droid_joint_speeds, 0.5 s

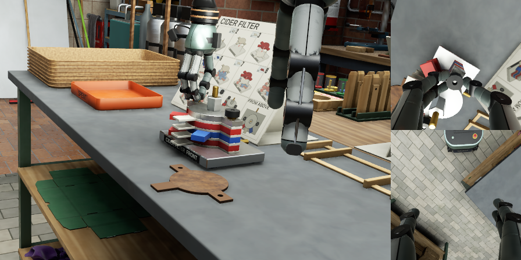R joints 43 -17 72 -13 -115 -84, 599 -108 230, 0 0 -100, 0 100 0, 126, tips 0 -75 146, 12 74 147, -12 74 147. L joints 6 49 86 49 -93 -116, 437 520 114, 0 0 -100, 39 92 0, 22, tips 0 20 145, 12 -18 146, -12 -20 146. Torso joints 813. Base. Camera 572 -516 317, -12 96 -27, 99 15 9

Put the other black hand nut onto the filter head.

[0.00, 0.00, 0.00, 0.00, 0.00, 0.00, 0.00, 0.000, 0.000, 0.000, 0.000, 0.000, 0.000, 0.000, 0.000, 0.000, 0.02, -0.01, -0.01, -0.01, -0.02, -1.67, 0.83, 0.000, 0.012, 0.004, 0.000, -0.007, 0.002, 0.000, -0.007, 0.002, 0.000, 0.000, 0.000, 0.000]
